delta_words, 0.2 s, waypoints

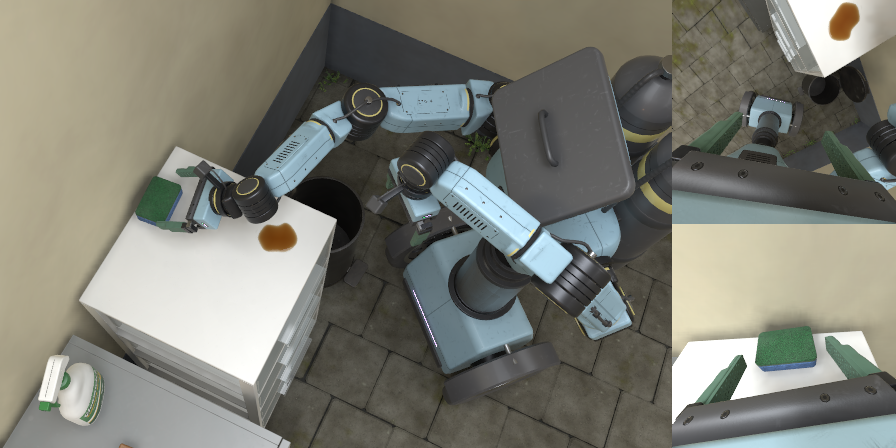R -226 1374 602, -82 53 22, 25 -1 97, 110. L 219 1217 522, 0 100 0, -35 0 94, 110. Camera 2312, 7 92 37, 100 -8 0

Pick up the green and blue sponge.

R left 30 down 31 away 4 tipright 1 L right 0
